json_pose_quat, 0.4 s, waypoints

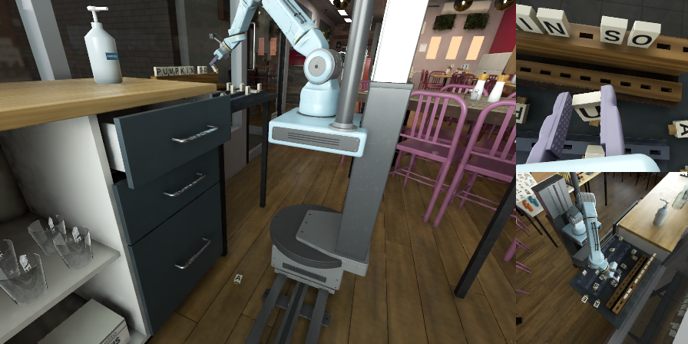R 704 -243 964, 72 10 -68, 29 -94 17, 31. Base. Camera -127 988 982, 37 -83 -42, -91 -42 3
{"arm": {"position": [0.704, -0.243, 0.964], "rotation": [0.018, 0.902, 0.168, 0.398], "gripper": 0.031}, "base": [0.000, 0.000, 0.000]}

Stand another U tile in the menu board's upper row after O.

{"arm": {"position": [0.773, -0.325, 0.999], "rotation": [0.007, 0.801, 0.031, 0.598], "gripper": 0.021}}
